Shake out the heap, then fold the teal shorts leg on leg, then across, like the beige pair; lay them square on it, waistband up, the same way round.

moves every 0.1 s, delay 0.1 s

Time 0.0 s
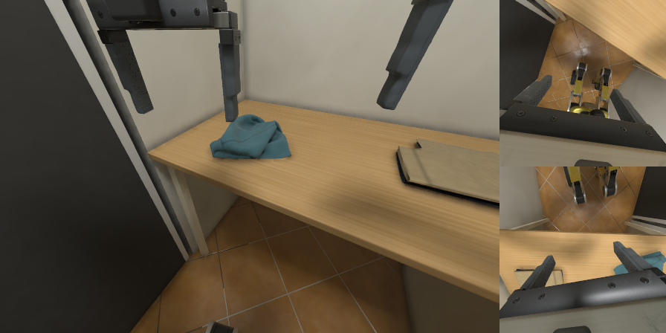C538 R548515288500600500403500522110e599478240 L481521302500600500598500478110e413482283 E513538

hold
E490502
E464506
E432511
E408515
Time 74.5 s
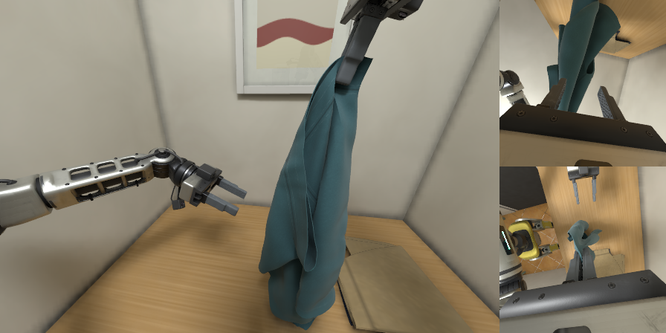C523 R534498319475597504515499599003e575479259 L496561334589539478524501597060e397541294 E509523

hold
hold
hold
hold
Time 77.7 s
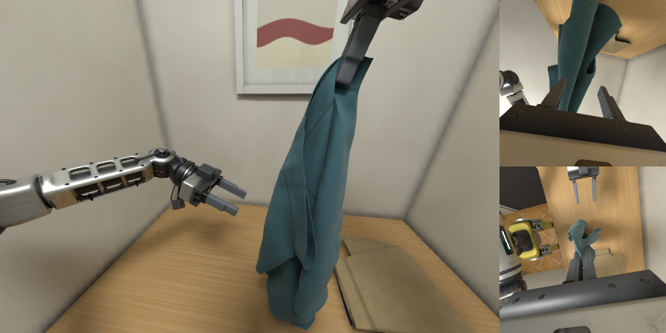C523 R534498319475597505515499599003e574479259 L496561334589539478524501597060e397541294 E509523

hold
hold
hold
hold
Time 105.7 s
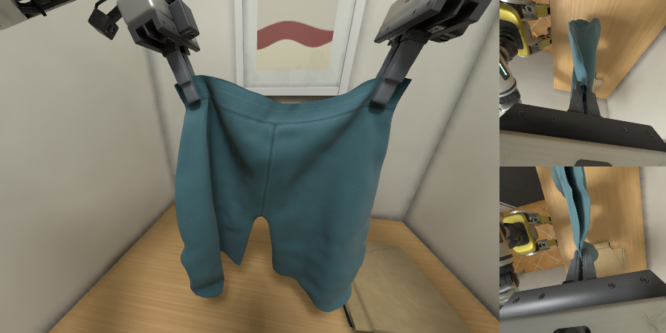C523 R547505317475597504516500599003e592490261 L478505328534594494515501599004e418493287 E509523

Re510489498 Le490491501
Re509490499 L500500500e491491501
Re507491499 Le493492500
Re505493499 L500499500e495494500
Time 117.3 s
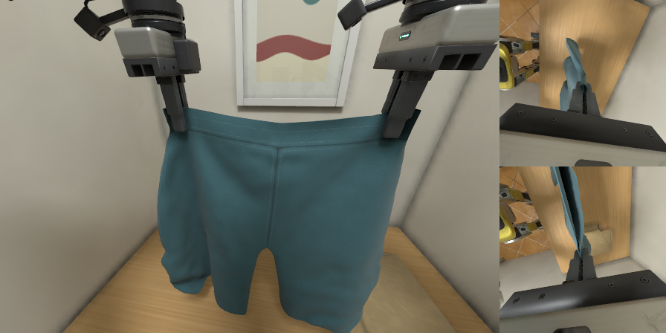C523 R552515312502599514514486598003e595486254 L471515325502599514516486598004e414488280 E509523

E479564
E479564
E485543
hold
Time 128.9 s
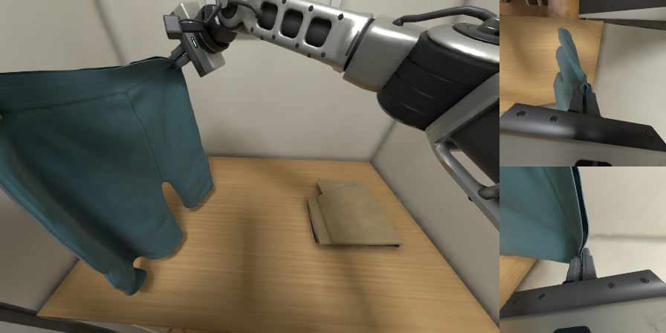C540 R452520368419541543459409509003e552513300 L433519289473594521407469521004e386492250 E503540

R475502503502495505500 L495502499500493502500e502496497
R476502504502495505500 L496503500500493502500e502496497
R478502503502496505500 L496502500500493502500e502496498
R480502502501497504500 L496501500500494502500e502496498
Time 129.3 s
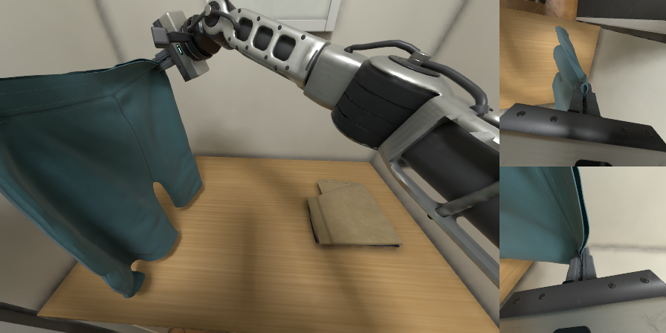C540 R441521369414534537465407504003e539519299 L431521289468593518406466510004e387490248 E503540

R484501502501498503500 L497501500500496502500e502497498
R489501501501498502500 L498501500500497501500
R495501501
R499500500500500501500
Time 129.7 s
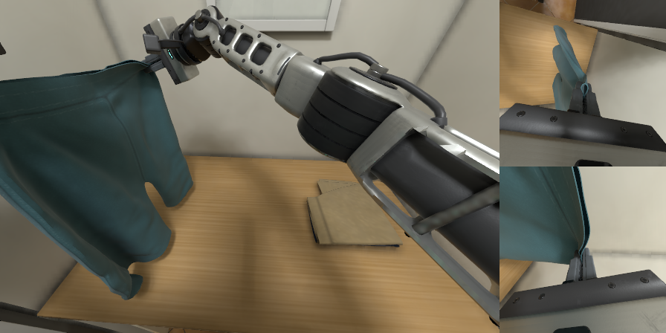C540 R435521370411531534468405502003e528521296 L430521289466593515407464505004e388489248 E503540

hold
hold
hold
hold
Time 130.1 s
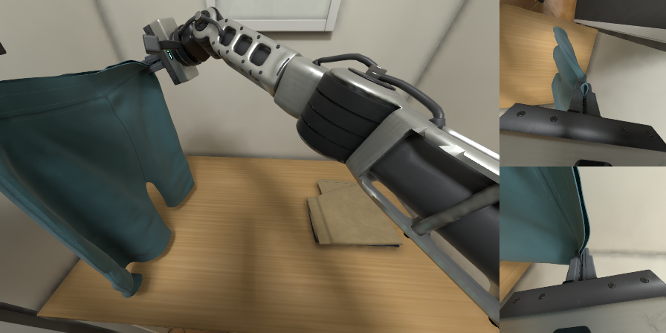C540 R435521370411530534469405502003e528521296 L430521289466593515407464505004e388489248 E503540

hold
hold
E509502
E532508
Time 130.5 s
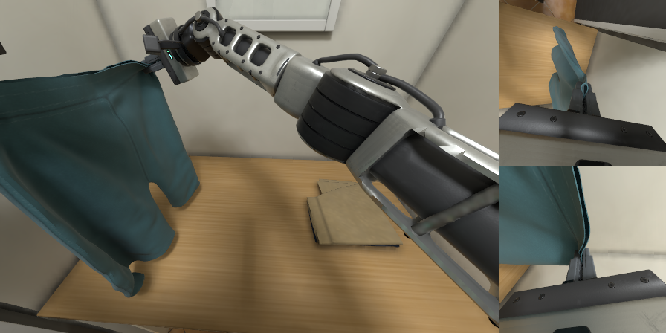C540 R435521370411530534469405502003e528521296 L430521289466593516407465505004e388489248 E503540

E560515
E580520
E579520
E556514
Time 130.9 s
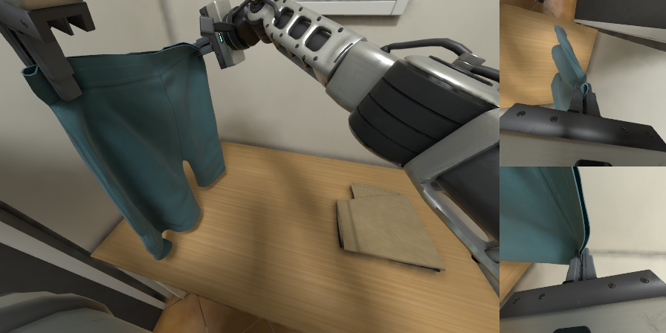C544 R472520382422530555470405510003e544520288 L447520306471593524411465528004e396488276 E517544

hold
hold
hold
hold
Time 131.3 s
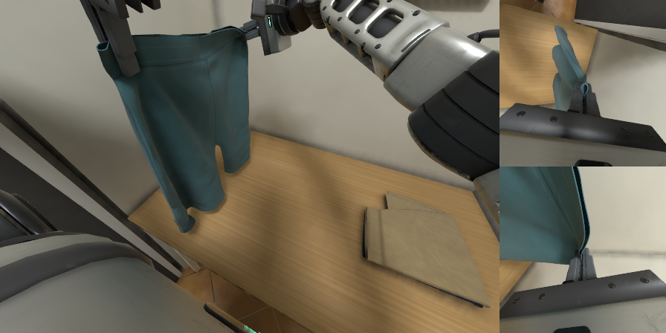C546 R495519385431530566472405514003e552519281 L459519313474593528416465541004e404487291 E526546

hold
hold
hold
hold
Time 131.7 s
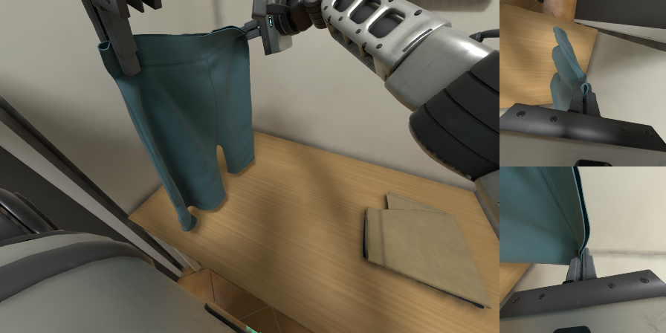C546 R495519385431530566472405514003e552519281 L459519313474593528416465541004e404487291 E526546

hold
hold
hold
hold
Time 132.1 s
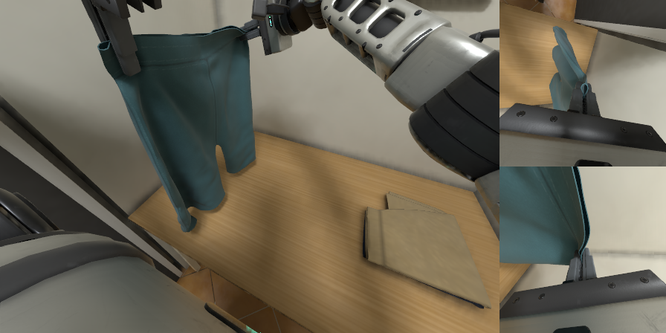C546 R495519385431530566472405514003e552519281 L459519313474593528416465541004e404487291 E526546

hold
hold
hold
hold
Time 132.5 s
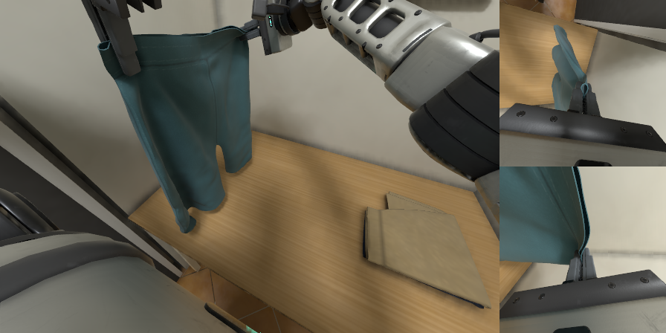C546 R495519385431530566472405514003e552519281 L459519313474593528416465541004e404487291 E526546

hold
hold
hold
hold
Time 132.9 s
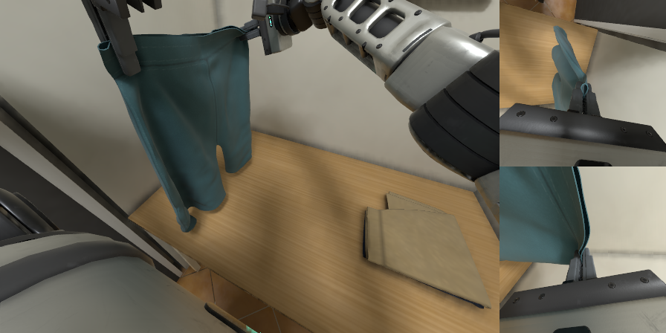C546 R495519385431530566472405514003e552519281 L459519313474593528416465541004e404487291 E526546

hold
hold
hold
hold
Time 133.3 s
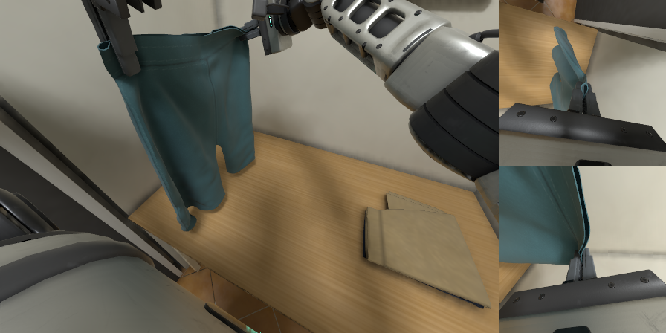C546 R495519385431530566472405514003e552519281 L459519313474593528416465541004e404487291 E526546

hold
hold
hold
hold
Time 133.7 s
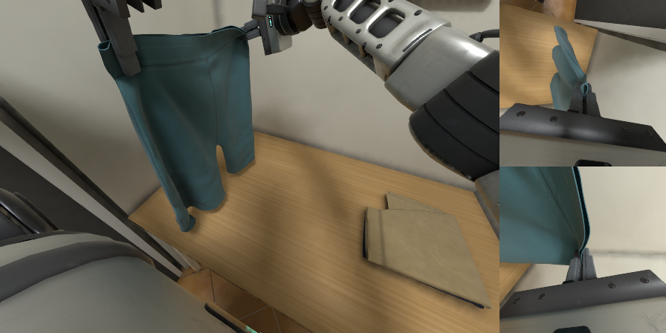C546 R495519385431530566472405514003e552519281 L459519313474593528416465541004e404487291 E526546

hold
hold
hold
hold
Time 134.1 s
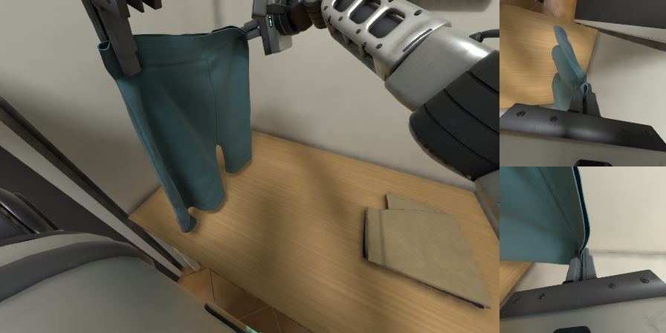C546 R495519385431530566472405514003e552519281 L459519313474593528416465541004e404487291 E526546

hold
hold
hold
hold
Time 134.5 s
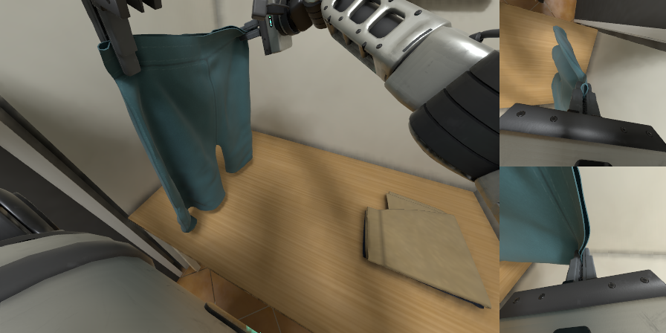C546 R495519385431530566472405514003e552519281 L459519313474593528416465541004e404487291 E526546

hold
hold
hold
hold
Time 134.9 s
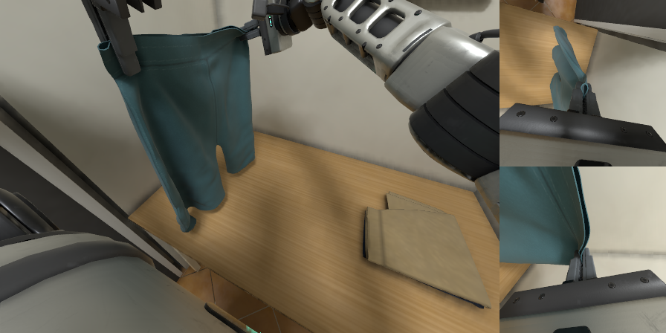C546 R495519385431530566472405514003e552519281 L459519313474593528416465541004e404487291 E526546

R501500500 L501500499
R504503498500500499500 L505504497500500501500
R509508496499500498500 L509509495499499502500e510497509
R516514494499499497500 L515514492498499504500
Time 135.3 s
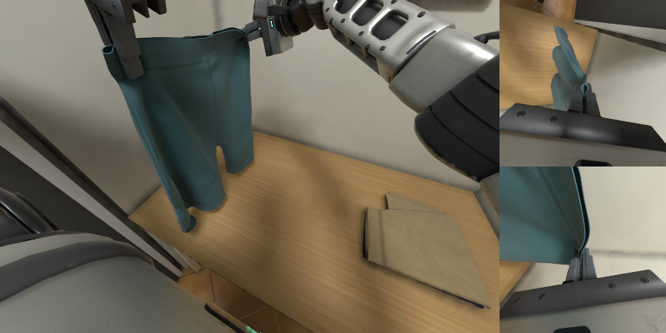C546 R496520384432531566471406515003e554520281 L461520312473592527416464541004e405486291 E526546

R520518491498499496500 L520518490498499505500
R522522488498499496500 L523521488498498504500
R524524487497499495500 L524524486497498504500
R524526488497498494500 L524526487497498503500
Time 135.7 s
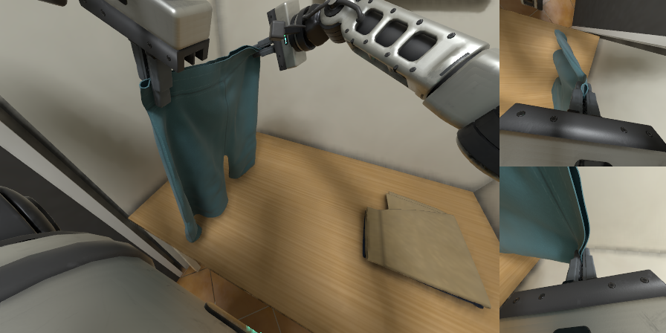C546 R503528381433536565466407516003e567523280 L468528308467591524418460540004e414481296 E526546

R524527488497498494500 L525527488498499502500
R524527488497499495500 L525527488498499502500
R524528488497499495500 L524527488498498502500e537491507
R523529489497498495500 L523528488498498502500e538493506
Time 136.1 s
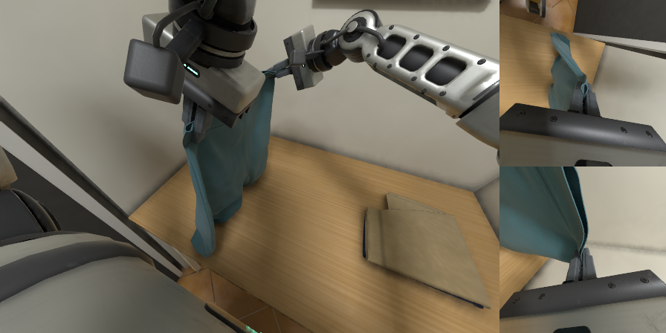C546 R515541375435546561457412521003e579527277 L480541302462590519419457540004e429476300 E526546

R523528489496498495500 L523528488498499501500e539497507
R523529488496499495500 L524528489498499501500e539501508
R524529488497499495500 L524528489e540503507
R524529489497499495500 L523529489499499501500e540505506
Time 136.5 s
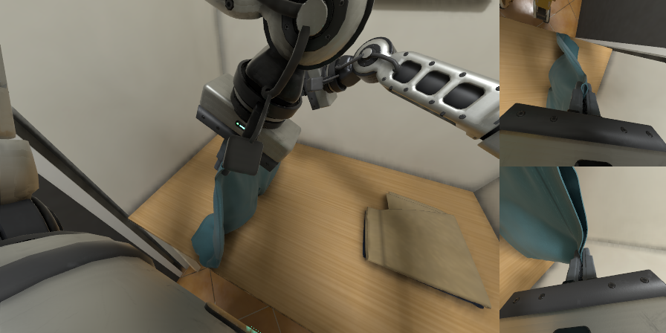C546 R526554370438553557450417524003e588531273 L491554297459590516419456539004e447474303 E526546

R524529489497499494500 L523529489
R523530489496499495500 L523529489499500500500
R523529489496499495500e512505491 L523528488499500499500
R524529488497499495500 L524528488499500498500
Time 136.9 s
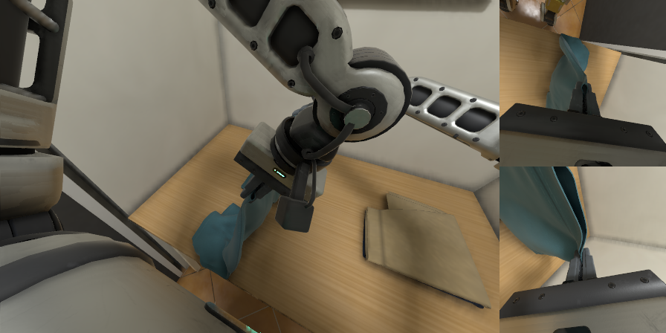C546 R536567365441561553444422527003e594535269 L501567292458590515419456539004e465478305 E526546

R524528488497499495500 L524529488498500498500
R524529488497499495500 L524529488498500498500
R524529489497499495500 L524529488498500497500
R524530489496499495500 L524529488498500496500
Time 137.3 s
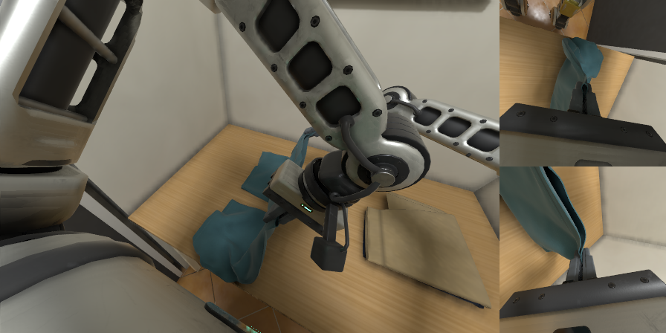C546 R547580360445567550438428530003e599538265 L512580287460591512418459540004e481485306 E526546

R524530489496499495500 L524529488498500496500
R524530489497500495500 L523529488498500496500
R525529489497500496500 L524530489498500496500
R524530488497499496500 L524530488498500496500e521528501
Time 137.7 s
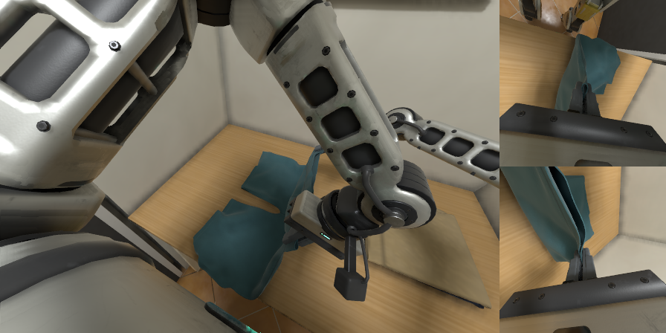C546 R557593355450574546432434533003e603543261 L522593282465593509416465541004e493494305 E526546

R524530489497499495500 L524530488498500495500e516534507
R523531489496499494500 L523530489499500495500e514540508
R523530489496500494500 L523530489499500496500e512543507
R523530489496500494500 L523530488498500496500e510544505
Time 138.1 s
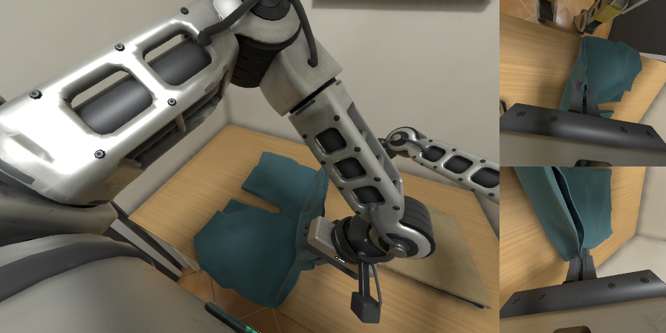C546 R568607350455579541427441535003e605547258 L533607277471595507414471542004e501509307 E526546

R524530489497500494500 L524530488498500495500e508543502
R523531488497499495500 L523530489499500495500e507543499
R524531489496499495500 L523530489499500495500
R523530489496500495500 L524530488499501495500e504545493
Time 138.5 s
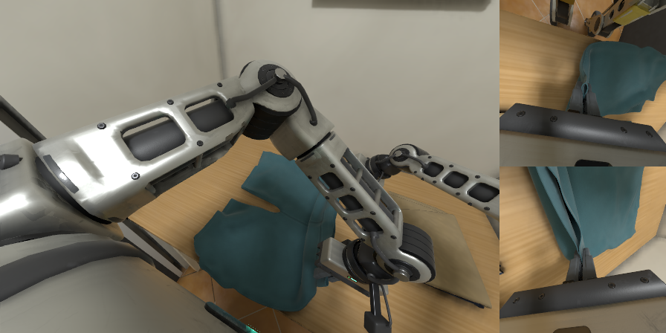C546 R578620345461585536423449537003e605552256 L543620271477597504412477542004e505529307 E526546

R523529489497500495500 L524529488499501495500e501550492
R522527489497499496500 L522527490499500495500e502542488
R520523490497499497500 L521523490500500496500e501535486
R516517493498500498500 L516517492500500497500e501528487
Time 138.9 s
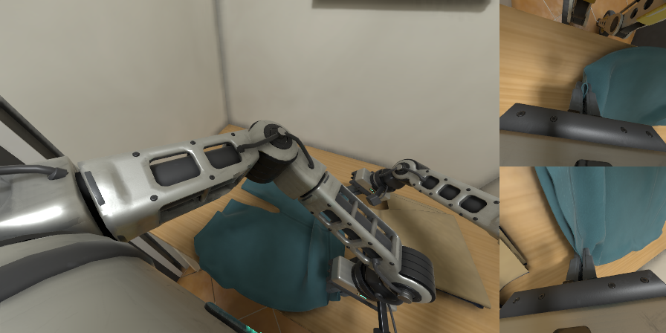C546 R588633340466589531419455539003e603556256 L553632267483599503411484543004e507548303 E526546

R511512495 L511512495500500497500e500520491
R506507497499500499500 L506506497e500510495
Le500503498
hold
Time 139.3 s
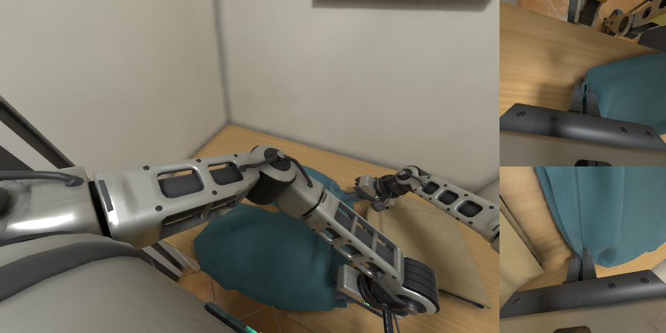C546 R593637338467590530419457540003e602559256 L557637265486599503411486543004e508557298 E526546

hold
hold
hold
hold
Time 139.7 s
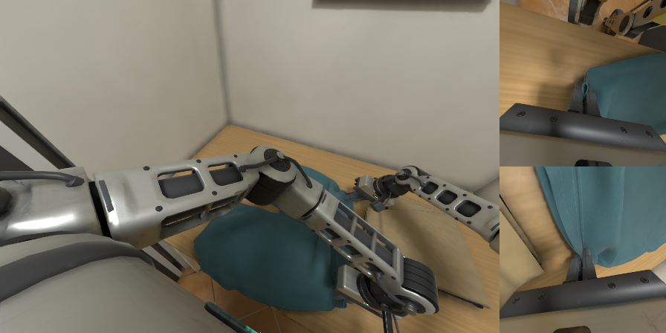C546 R592637338468590530419457540003e602559256 L557637265486599503411486543004e507557298 E526546

R501499500500500500517 L501499499500500500516
R502497499500500500537 L503497499500500500536e500504498
R503496499 L504496499
R503496498500500500506 L503496499500500500507
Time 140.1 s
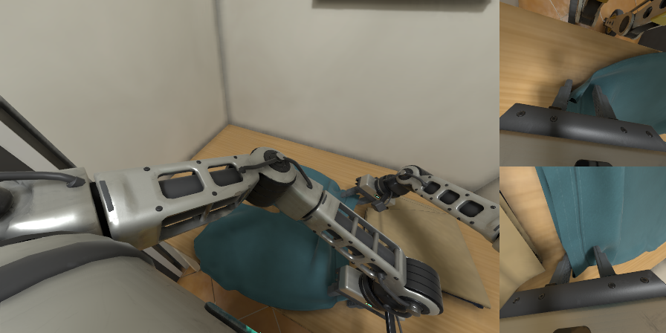C546 R593637338467590530419457540040e602559256 L558636264486599503411486543039e508558298 E526546

R503496499 L502496498
R503497499 L502497499
R502498499 L502498499
R502497499 L502497499
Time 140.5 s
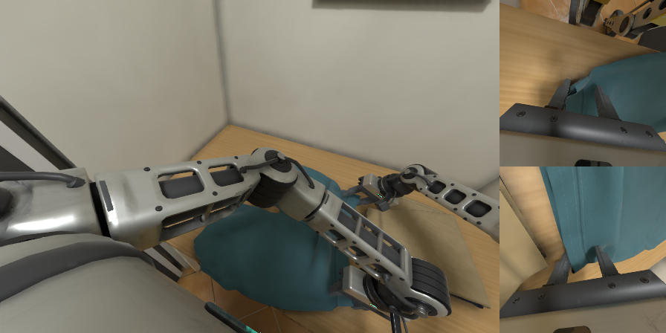C546 R594635337467590530419457540046e603558255 L559635264486599503411486543046e508557297 E526546

R503491498 L501491499
R503485496 L500484500
R505477495 L499475502
R507470493 L498469503
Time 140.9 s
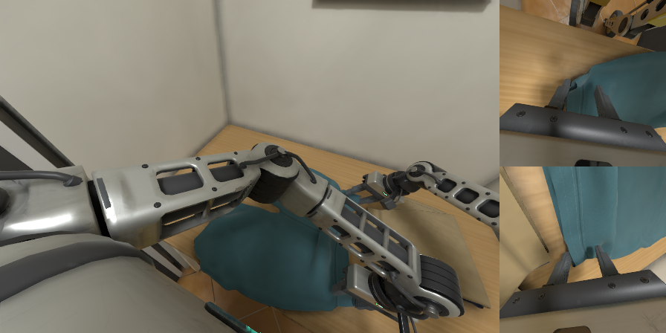C546 R596630336468590530419457540046e606556253 L560629264486599503411486543046e508555298 E526546

R506468492 L497466505
R504470491 L495467505
R502474492499501500500 L494471508500501500500
R500479492499502500500 L492476510500503500500
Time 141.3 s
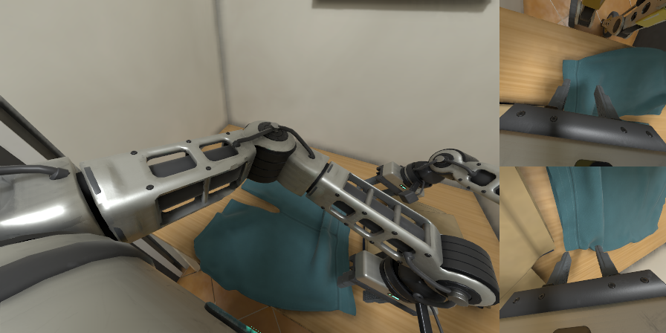C546 R598616333468590530419457540046e613548247 L558615266486599503411486543046e507548303 E526546

R499483490497505499500 L489479513499506499500
R499485489496508498500e508483491 L486481516499509498500
R498486489495511498500 L483482519499511497500
R498488488494513498503 L481483522498513497503
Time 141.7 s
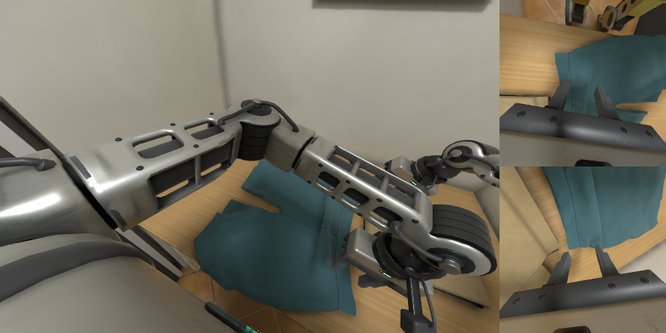C546 R598610329472591529421460547046e617542243 L554606271489599503415489551046e501542310 E526546

R498489487494514498500 L479485524498515497500
R498489487493515497500 L477486525498517497500
R497490487493516497500 L476487525498518497500
R496491486493517498500 L476487526498518497500
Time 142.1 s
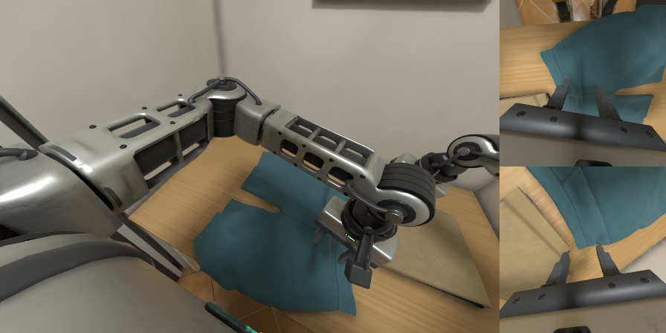C546 R597604323482595525434470569049e619535240 L543598283496600502431495572049e488537321 E526546

R496491485493517498500 L477487525498517498500
R496491486493516498500 L477487525498517499500
R495491487494514499500 L477487524499516499500
R495491487495513499503 L478488522500514499503
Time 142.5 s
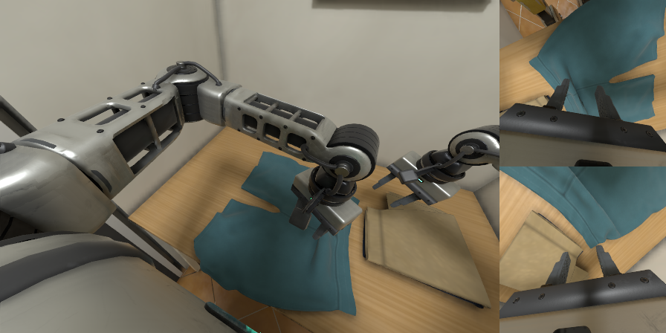C546 R595600316491598519453479586049e620531239 L533593294500600500452500588049e471534328 E526546

R495490487495513499500 L480488520500513500500
R495491487496513499500 L481487520500513501500
R494491488496512500500e501490496 L481487520500513500500
R494491488496512500500 L480488519500513500500
